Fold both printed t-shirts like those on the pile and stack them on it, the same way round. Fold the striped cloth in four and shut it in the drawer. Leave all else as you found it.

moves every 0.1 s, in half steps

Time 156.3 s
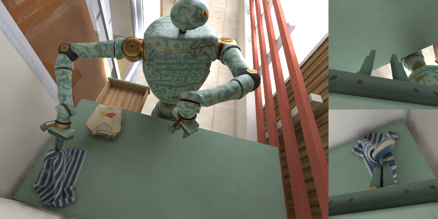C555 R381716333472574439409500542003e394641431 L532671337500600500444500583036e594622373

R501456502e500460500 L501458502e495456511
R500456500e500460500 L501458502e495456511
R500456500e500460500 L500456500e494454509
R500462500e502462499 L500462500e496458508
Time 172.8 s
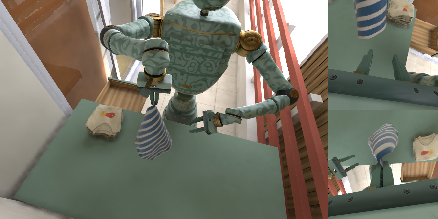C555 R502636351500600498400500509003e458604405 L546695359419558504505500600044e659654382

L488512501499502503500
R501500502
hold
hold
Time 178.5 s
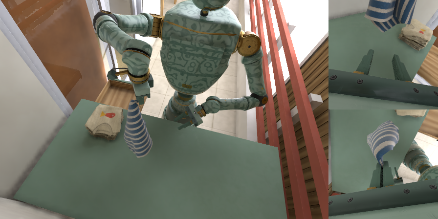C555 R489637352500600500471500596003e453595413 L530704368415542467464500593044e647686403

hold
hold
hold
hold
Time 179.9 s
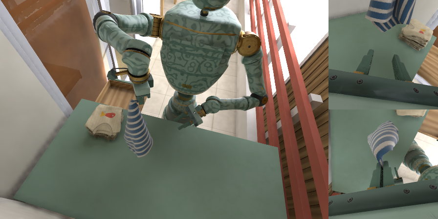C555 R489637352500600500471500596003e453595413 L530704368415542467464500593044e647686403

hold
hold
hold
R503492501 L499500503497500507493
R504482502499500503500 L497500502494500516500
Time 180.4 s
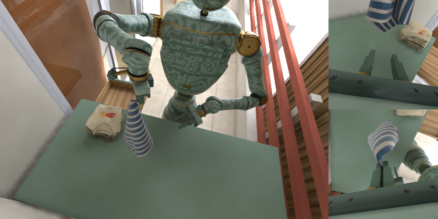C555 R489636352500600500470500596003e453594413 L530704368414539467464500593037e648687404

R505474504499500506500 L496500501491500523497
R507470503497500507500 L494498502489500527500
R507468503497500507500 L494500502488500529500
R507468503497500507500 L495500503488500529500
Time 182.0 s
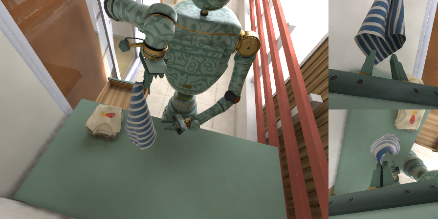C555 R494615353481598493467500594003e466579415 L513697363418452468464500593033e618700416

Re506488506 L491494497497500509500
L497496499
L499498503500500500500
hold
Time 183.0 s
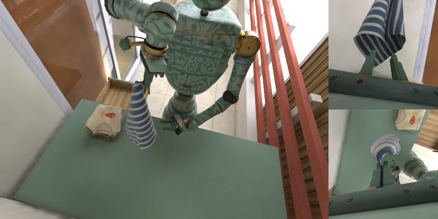C555 R494614353481598493467501595003e467577416 L512697363419450469464500593033e615700416

hold
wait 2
L491496497499502503496
L477492491497506507500
L465490487497508509500
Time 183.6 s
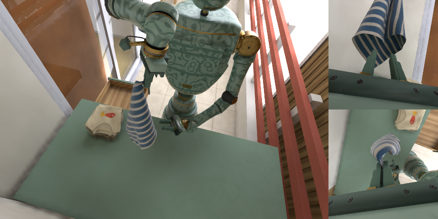C555 R494614353481598493467501595003e467577416 L510696362420448470465500594029e612699413

L458488484498510511500
L456488484496510512500
L456486484496510512500
L455484487496510512500
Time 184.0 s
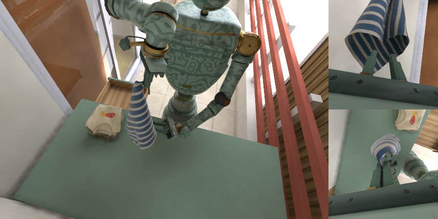C555 R494614353480598493467501595003e467577416 L500694358423440478473500596029e597694406

L455482487497510509500
L458478487499506506500
L461474488
L463470491
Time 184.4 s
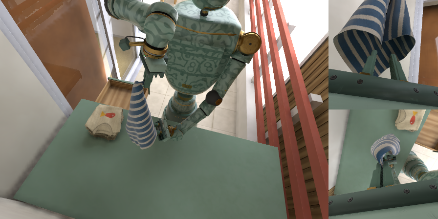C555 R494614353481598493467501595003e467577416 L492690356426435483478500598029e582686401

L464468493
L470474494
L478482495
L489492498
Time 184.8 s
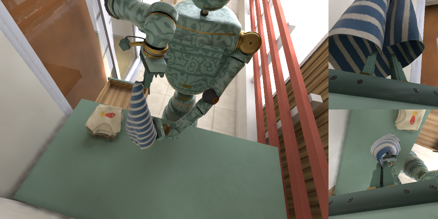C555 R494614353481598493467501595003e467577416 L485684354425436483478500598029e577682400

hold
hold
L497496499500500500493
L493492497
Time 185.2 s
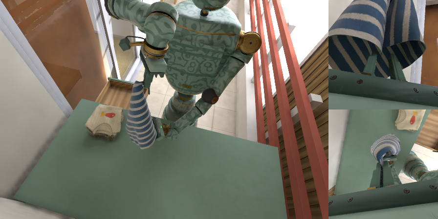C555 R494614353481598493467501595003e467577416 L484683354425436483478500597022e576682400

L492492498500500500493
L496494501
L498496501500500500494
hold
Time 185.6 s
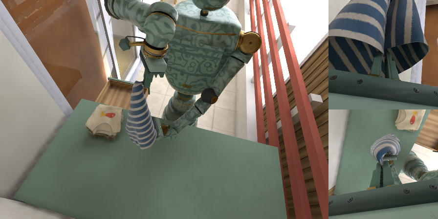C555 R494614353481598493467501595003e467577416 L483682354425436483478500597009e575681400

L500498500500500500497
hold
L501500502498500501497
L501500502
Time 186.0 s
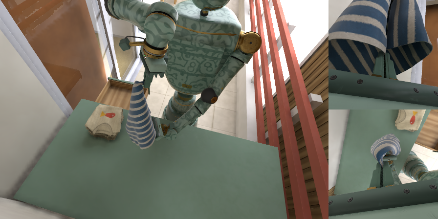C555 R494614353481598493467501595003e467577416 L483682354425436483478500597002e574680399

L499498503500500500500
hold
L502500499
hold
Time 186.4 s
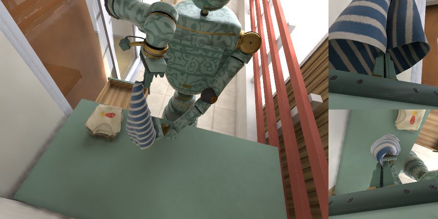C555 R494614353481598493467501595003e467577416 L483682354426436483478500597002e575680399

hold
hold
hold
hold
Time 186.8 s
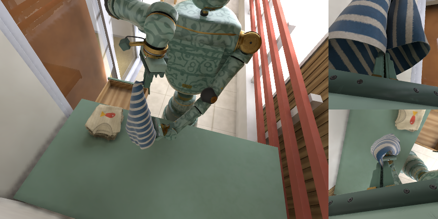C555 R494614353481598493467501595003e467577416 L483682353425436483478500597002e574680399

R501500502500498500500 L517500503503500493500e558534497
R502502503500496500500 L537500505503500486500
R508502504499496498500 L560500511504500481500
R506502506498494497500 L575498512505500475500
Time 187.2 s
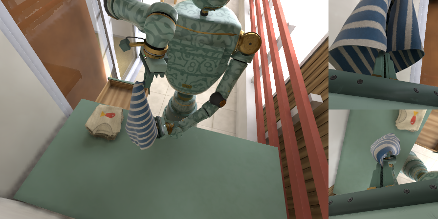C555 R494615353481598492466501594003e466578416 L487682354421441482477500597002e593689400

R504506507498492497500 L582496515506500470500
R504508507498492497500 L582492515506502470500
R504508507498490497500 L579488515506504472500
R504506507497486495500 L575486515506506472500
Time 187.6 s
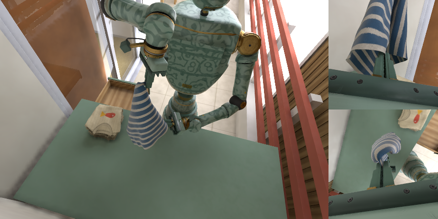C555 R496617355485598489459504591003e462579417 L507681357409464479478500597002e622692400

R506508508497482495500 L572482515505508471500
R506508508498482494500 L569478514503508472500
R506510508498482494500 L568476512503508472500
R508510509497482492500 L570476511505510471500
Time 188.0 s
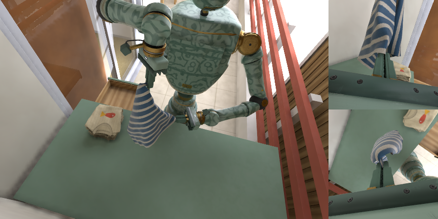C555 R497619356491599486448507585003e457582418 L523677360403486483482500598002e645681393

R507510510496480493500 L568472508505510471500
R507512510498480494500 L563468504503512472500
R507512510498478494500 L556466501501512473500
R506510508497476492500 L553466496501512473500
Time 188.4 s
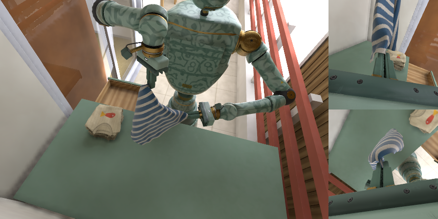C555 R498621358498598483436512576003e452587419 L537672361401508489489500599002e661655384

R506510508499478491500 L549464494500514474500
R506510508500478493500 L545462492499514477500e517360482
R507510510500478493500 L543460489501514476500e511372495
R508512512500476493500e490514499 L546458489500514474500e502370503
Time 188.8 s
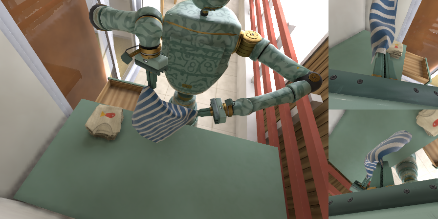C555 R500624360507598482425516564003e448592419 L548664360403526498498501600002e666627381

R508510512498474494500e483532497 L547456488500514471500e496368512
R507512510499474491500e482538495 L544452487499514469500e491380518
R507512510499474491500e484532498 L541450485498516468500e487400520
R507512510500474493500 L537448483496516469500e484420520
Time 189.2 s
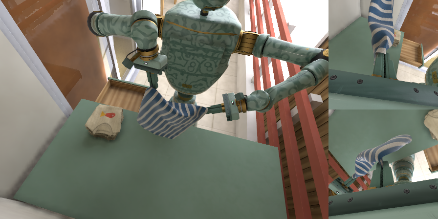C555 R501626362516597484415522548003e445598418 L557655357411545507508500600002e666603385

R509514511502474492500 L534444480495514470500e485438517
R509514511502474492500 L529442478495514470500e482448512
R508514512502474492500 L525440476493514468500e477456505
R508512512503474493500 L523438477493516468500e473462499
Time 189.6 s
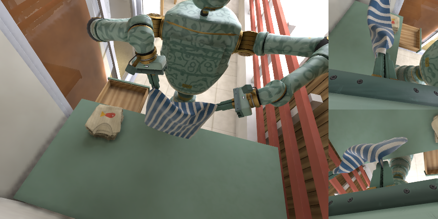C555 R503630364524596489409527531003e443604418 L564643353424563513517500599002e663592388

R507510510503476493500 L520438480493514471500e471468495
R506510508503480493500 L517450482495510477500e474478493
R504508507501486494500 L513464487496508483500e481488493
L506480494
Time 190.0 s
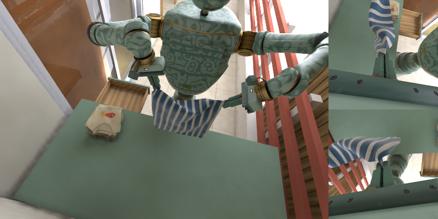C555 R504632366530595494406531517003e442608417 L568632349437576516525500597002e658587387

R501500502500498500500
R501498502 L501498502
hold
hold
